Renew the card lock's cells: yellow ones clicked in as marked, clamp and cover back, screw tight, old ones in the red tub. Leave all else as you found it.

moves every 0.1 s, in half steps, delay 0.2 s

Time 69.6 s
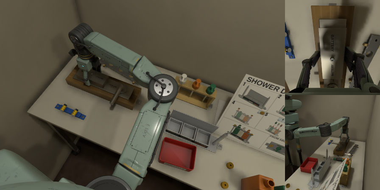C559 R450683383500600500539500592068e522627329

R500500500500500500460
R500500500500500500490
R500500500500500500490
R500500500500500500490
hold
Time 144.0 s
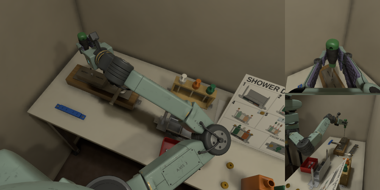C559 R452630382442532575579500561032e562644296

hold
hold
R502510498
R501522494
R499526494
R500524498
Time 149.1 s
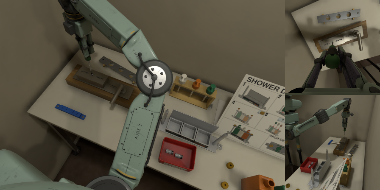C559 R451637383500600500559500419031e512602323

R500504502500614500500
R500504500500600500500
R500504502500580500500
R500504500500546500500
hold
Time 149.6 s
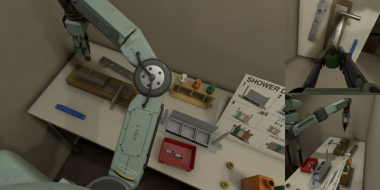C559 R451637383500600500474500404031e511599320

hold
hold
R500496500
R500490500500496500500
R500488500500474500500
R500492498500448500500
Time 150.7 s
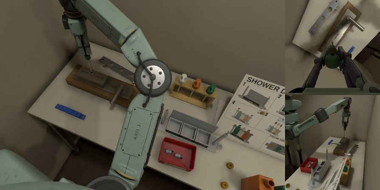C559 R451635383500600500538500407031e511602322

R500500500500390500500e500526516
R500500500500390500500
R500500500500390500500
R500500498500390500500
R500500500500390500500
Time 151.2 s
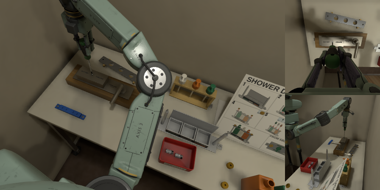C559 R451635383500600500598500482031e512607326

R500500500500390500500
R500500500500390500500
R500500500500388500500
R500498500500388500500e498504502
R500500500500390500500e500496498
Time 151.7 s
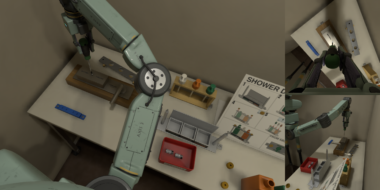C559 R451635383500600500569500572031e512611328

R500500500500390500500
R502500500500388500500
R500500500500390500500e502496498
R500500500500388500500
R500498500500388500500
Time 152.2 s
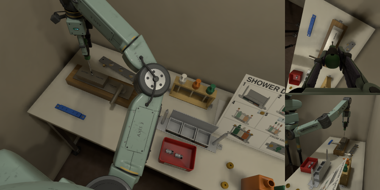C559 R451636383500600500477500597031e512612328

R500500500500388500500
R500500500500394500500e499492496
R500498500500408500500
R500498500500426500500
R500500500500458500500
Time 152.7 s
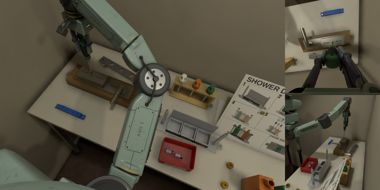C559 R451635383500600500408500539031e511611328

R500502500500486500500
hold
hold
R500502502500500500500
R500504502
R500508500
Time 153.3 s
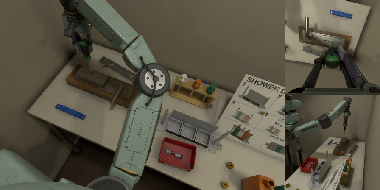C559 R451636383500600500402500521031e511612328

R500512500500504500500
R500508500500526500500
R500504500500552500500
R500504500500582500500
R500504500500600500500
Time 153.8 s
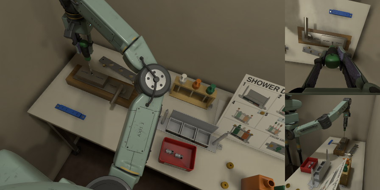C559 R451637383500600500405500533031e512612328

R500504500500610500500
R500504500500612500500
R500504500500610500500
R500504502500612500500e500476488
R500504502500610500500
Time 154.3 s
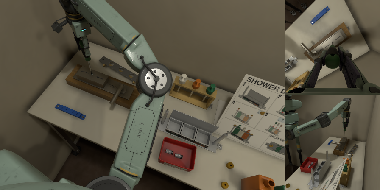C559 R451637383500600500467500594031e513608326

R500504500500610500500
R500504500500610500500
R500504500500612500500
R500504500500612500500e500496500
R500504500500610500500
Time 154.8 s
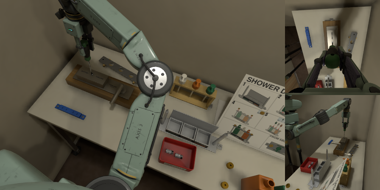C559 R451637383500600500560500580031e512602322

R500504502498610500500e499508506
R500504502498612500500
R500504500500614500500e500500500
R500504500500612500500e502506502
R500504500500610500500
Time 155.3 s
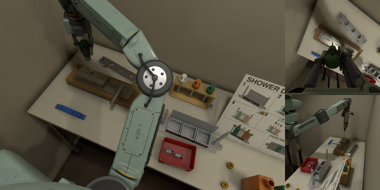C559 R451637383500600500600500493031e512602322

R500504502498612500500e498502502
R500504500500612500500e501504504
R500504500500612500500
R500504502500610500500e500504502
R500504502498608500500
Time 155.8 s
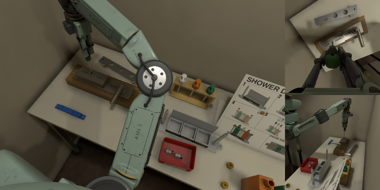C559 R451637383500600500550500413031e512602322

R500504502500592500500
R500502500500574500500
R500496500500544500500
R500488500500512500500
R500488500500476500500
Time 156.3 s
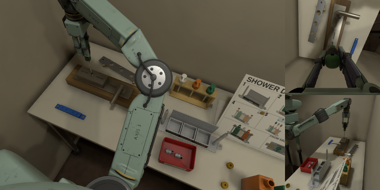C559 R451637383500600500471500404031e512600321

R500492500500446500500e499514510
R500498500500420500500
R500500500500400500500
R500500500500390500500
R500500500500388500500
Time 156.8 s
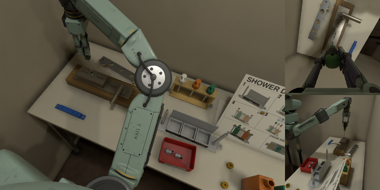C559 R451636383500600500511500401031e512603323

R500500500500390500500
R500500498500388500500
R500498498500390500500
R500500500500390500500
R500500500500390500500
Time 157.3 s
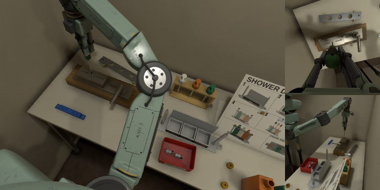C559 R451636383500600500590500456031e512608326

R500500500500388500500
R500500500500390500500
R500500500500388500500
R500500500500388500500
R500500500500390500500e500496498
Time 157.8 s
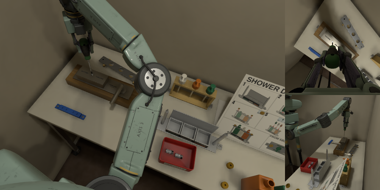C559 R451636383500600500586500551031e511612328

R500500500500388500500
R500498500500388500500
R500500500500388500500e500504502
R500500502500390500500e501488494
R500498500500390500500
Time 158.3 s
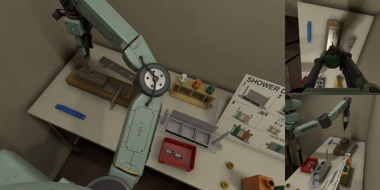C559 R451636383500600500504500600031e511612328

R500498500500390500500
R500500500500390500500
R500500500500392500500e501494496
R500500500500406500500
R500498500500428500500
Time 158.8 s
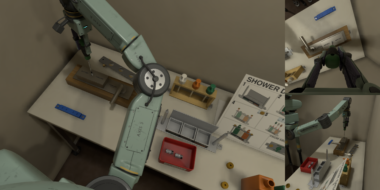C559 R451636383500600500419500558031e511612328

R500500500500456500500
R500500500
hold
hold
R500502500500500500500
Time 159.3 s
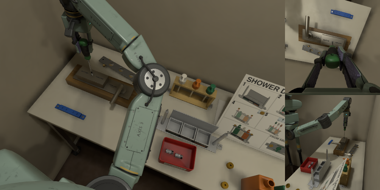C559 R451636383500600500402500518031e511612328

R500506500
R500510500
R500512500500504500500
R500508500500526500500
R500504500500554500500
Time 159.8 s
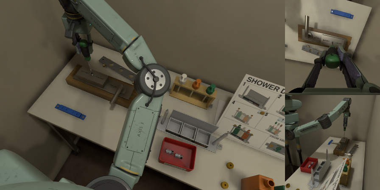C559 R451637383500600500402500519031e512613328

R500504500500582500500
R500504500500600500500
R500504500500610500500
R500504500500610500500
R500504500500612500500
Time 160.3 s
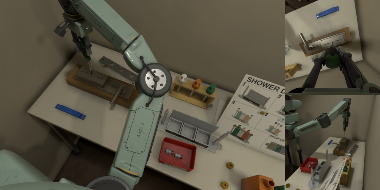C559 R451637383500600500439500579031e512610327

R500504500500612500500
R500504500500610500500
R500504500500610500500
R500504500500612500500
R500504500500614500500
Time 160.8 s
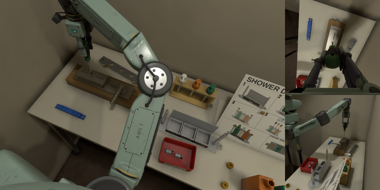C559 R451637383500600500532500595031e513605324

R500504500500612500500e502494498
R500504500498614500500
R500504502498612500500e500502500
R500504500500612500500e500504502
R500504500500614500500
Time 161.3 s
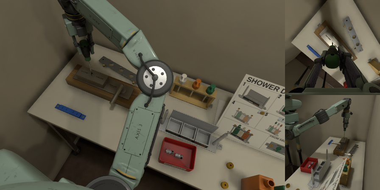C559 R451638383500600500597500524031e512602323

R500504500500614500500e500502502
R500504502498610500500
R500504502498610500500e499506504
R500504500500612500500e503506504
R500504500500614500500
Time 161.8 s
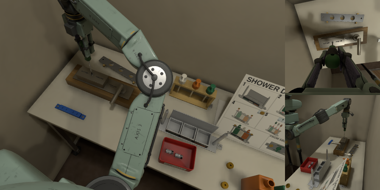C559 R451638383500600500573500432031e512602323

R500504500500614500500e500504502
R500504500500608500500
R500504500500592500500
R500502502498572500500
R500496502498544500500
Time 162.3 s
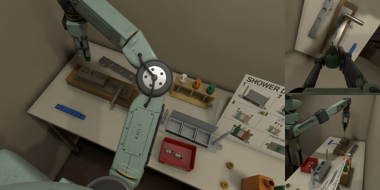C559 R451638383500600500487500401031e512601322

R500490500500512500500
R500488498500476500500
R500490498500446500500
R500496500500420500500e504522512
R500500500500400500500
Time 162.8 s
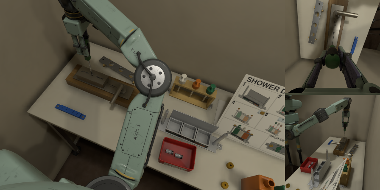C559 R451636383500600500486500401031e511601322

R500500500500390500500
R500500500500390500500
R500500500500390500500
R500500500500388500500e501510506
R500500500500390500500
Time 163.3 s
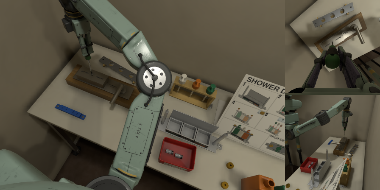C559 R451636383500600500572500431031e512606325

R500500500500390500500
R500500500500388500500
R500500500500390500500
R500500500500390500500
R500500500500390500500
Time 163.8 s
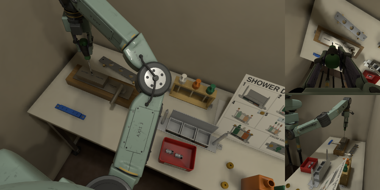C559 R451636383500600500597500523031e512610327

R500498500500390500500
R500500500500388500500e500498498
R500500500500390500500
R502498500500390500500
R500500500500388500500e499506504
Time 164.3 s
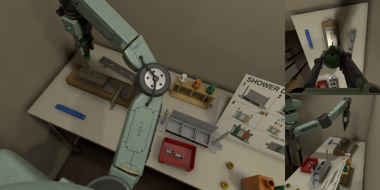C559 R451636383500600500534500594031e512611328

R500502500500390500500e501492496
R500500500500390500500
R500498500500390500500
R500498500500388500500e498500502
R500500500500392500500e501490496
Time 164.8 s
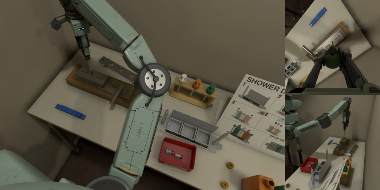C559 R451636383500600500440500580031e511612328

R500498500500406500500
R500500500500428500500
R500500500500456500500
hold
hold
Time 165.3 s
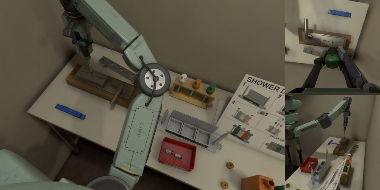C559 R451636383500600500402500520031e512612328

hold
R500502502
R500506502
R500510500
R500512500500504500500
R500508500500526500500
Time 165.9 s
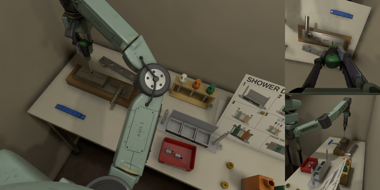C559 R451637384500600500402500519031e512613328

R500504500500552500500
R500504500500582500500
R500504500500600500500
R500504500500612500500
R500504500500614500500
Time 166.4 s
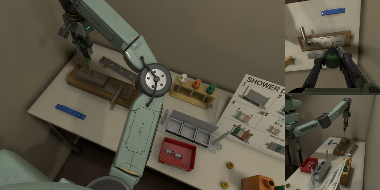C559 R451638383500600500424500565031e512611327

R500504500500612500500
R500504500500612500500
R500504500500612500500
R500504500500612500500
R500504500500614500500
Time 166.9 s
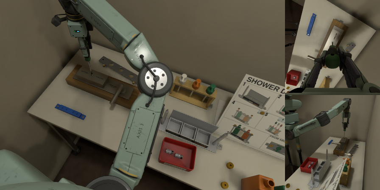C559 R451638383500600500513500599031e513606324

R500504500500612500500
R500504502500610500500e500496498
R500504502498612500500
R500504502498612500500e498498500
R500504500500614500500e501504504
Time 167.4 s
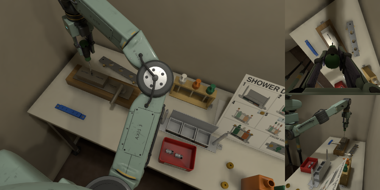C559 R451638383500600500590500543031e512603323

R498504500500612500500
R500504500500612500500e501506504
R500504500500612500500
R500504500500612500500e500498500
R500504502500610500500e501506504
